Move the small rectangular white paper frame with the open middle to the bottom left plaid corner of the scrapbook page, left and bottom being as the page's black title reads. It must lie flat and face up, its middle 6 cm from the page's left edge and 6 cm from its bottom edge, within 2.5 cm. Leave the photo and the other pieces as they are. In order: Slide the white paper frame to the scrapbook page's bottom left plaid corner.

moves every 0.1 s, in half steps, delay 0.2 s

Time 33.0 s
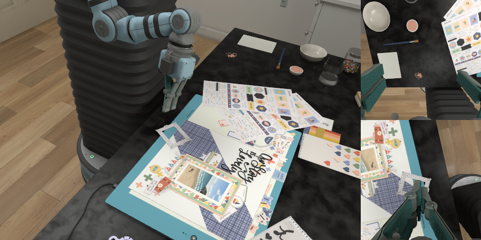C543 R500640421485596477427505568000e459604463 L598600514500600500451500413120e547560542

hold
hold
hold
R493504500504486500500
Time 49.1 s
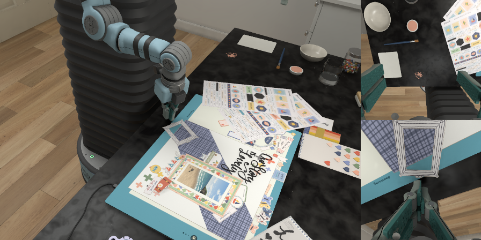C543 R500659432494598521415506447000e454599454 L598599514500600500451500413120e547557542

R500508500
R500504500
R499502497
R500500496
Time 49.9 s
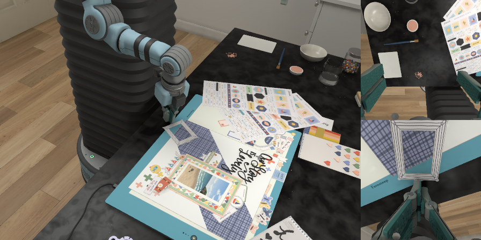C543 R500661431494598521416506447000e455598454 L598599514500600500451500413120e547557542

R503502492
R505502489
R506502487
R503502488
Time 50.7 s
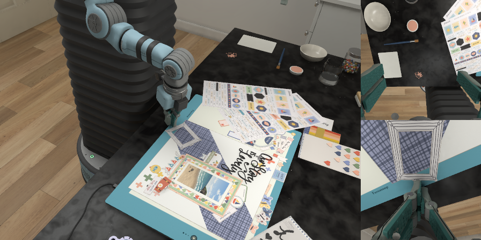C543 R502661428494598521416506447000e458596452 L598599514500600500451500413120e547557542

R503502492
R502502494
hold
hold
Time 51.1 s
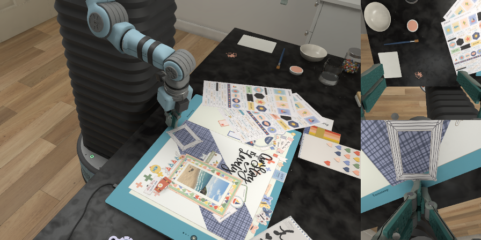C543 R502661426494598521416506447000e459595450 L598599514500600500451500413120e547557542

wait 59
R499496502
R495490504500498500500
R489490498500486500500
R483492494500472500500
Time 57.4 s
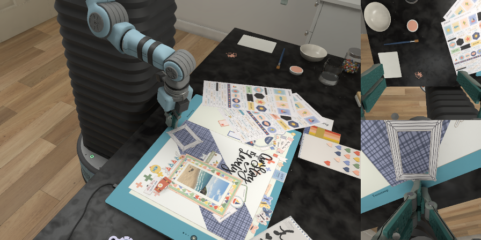C543 R502661426494598520416506447000e459595450 L598599514500600500451500413120e547557542

R480494490500466500500
R479494489500464500500
R481496488502464501500
R484498488502464501500
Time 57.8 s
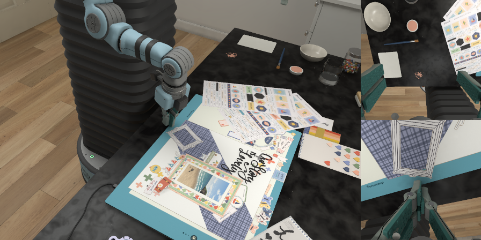C543 R499659425491598519425506434000e457596450 L598599514500600500451500413120e547557542

R486500484499464502500
R486502484499464502500
R488504485500466500500
R490504486500468500500
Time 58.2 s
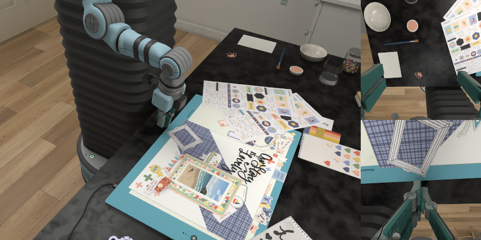C543 R496659422486598516445506417000e457596449 L598599514500600500451500413120e547557542

R494506491498480499500
R498508496
R500510500
R500508500499500502500
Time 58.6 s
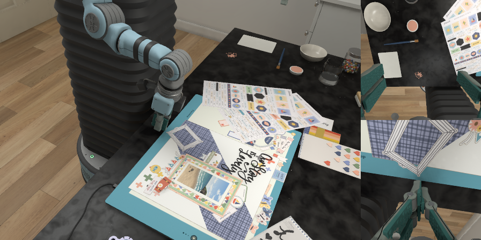C543 R494660419483598513464506407000e457595449 L598599514500600500451500413120e547557542

hold
R501502498
R504502498
R507502497
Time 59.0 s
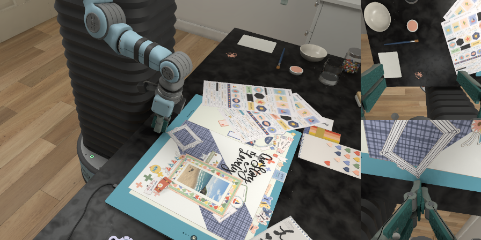C543 R494661419482598512465505407000e457595449 L598599514500600500451500413120e547557542

R508502498
R508502498
R508502498
R509502496
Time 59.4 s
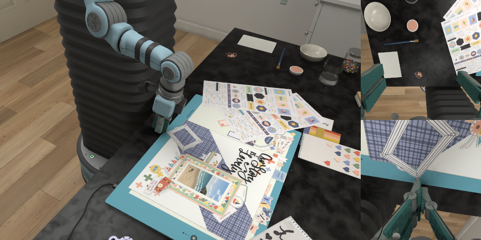C543 R495661419483598512465505407000e458595449 L598599514500600500451500413120e547557542

R511502498
R511502498
R510502495
R509502496
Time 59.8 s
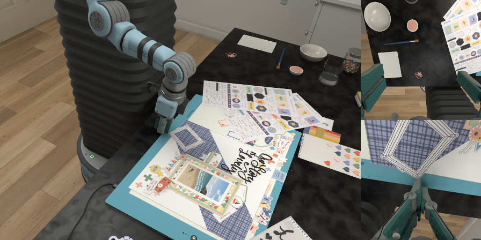C543 R496661419483598512465505407000e461593448 L598599514500600500451500413120e547557542

R509502496
R507502497
R507502497
hold
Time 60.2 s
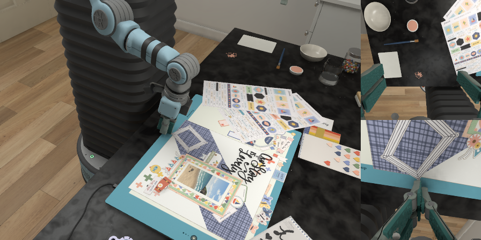C543 R498661418483598512465505407000e463592448 L598599514500600500451500413120e547557542

R504502498
hold
hold
hold
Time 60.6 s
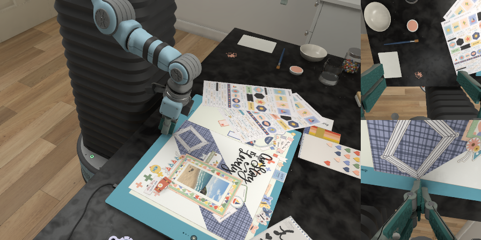C543 R499661418483598512465505407000e464591447 L598599514500600500451500413120e547557542

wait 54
R494494501
R492484502499500497519
R488468504495504490500
R486454508490508479540
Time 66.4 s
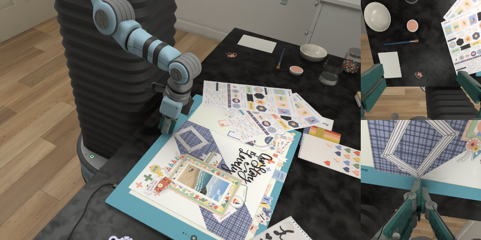C543 R499660418483598512465505407000e464591448 L598599514500600500451500413120e547557542

R484448514487510475536
R484448518486510474540
R485452519487508475530
R487452520487508475540
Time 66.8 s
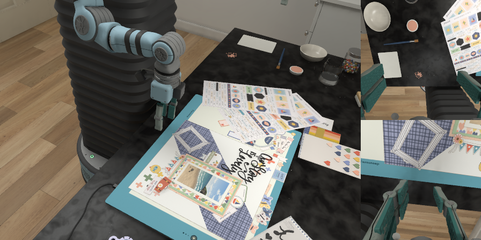C543 R497651419498600504460503408050e450598450 L598599514500600500451500413120e547557542

R489450521487508475535
R490452520487508475528
R492464516491506480500
R493474512494504487500
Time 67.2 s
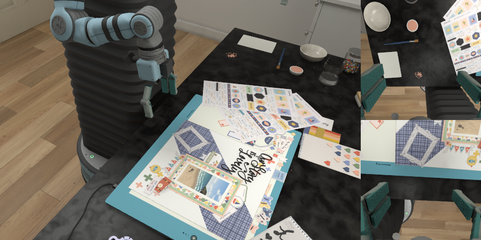C543 R494640424517598492455500411110e434601452 L598599514500600500451500413120e547557542

R496488507497502493500
hold
hold
hold
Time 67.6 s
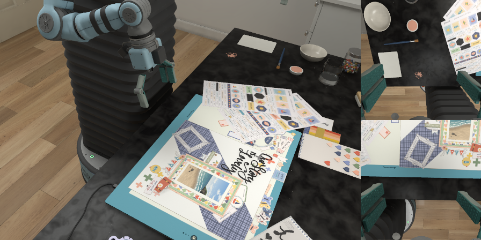C543 R493636426525596487453500412120e425600452 L598599514500600500451500413120e547557542

R500498500
hold
hold
hold
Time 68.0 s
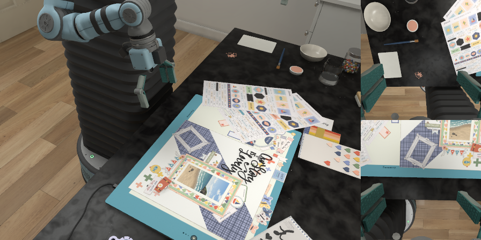C543 R493636426525596487453500412120e425600452 L598599514500600500451500413120e547557542

hold
hold
hold
hold
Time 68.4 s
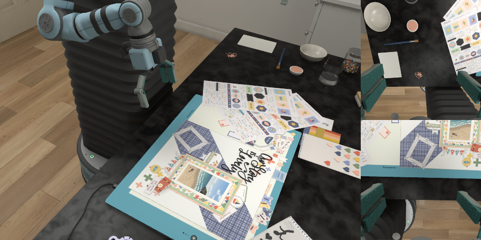C543 R493636426525596487453500412120e426600452 L598599514500600500451500413120e547557542

hold
hold
hold
hold
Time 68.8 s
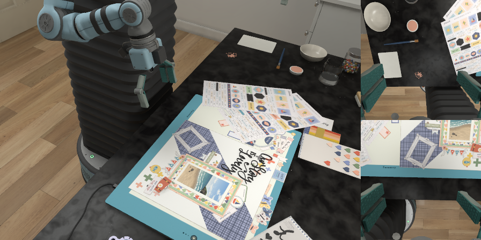C543 R493636426525596487453500412120e426600452 L598599514500600500451500413120e547557542

done
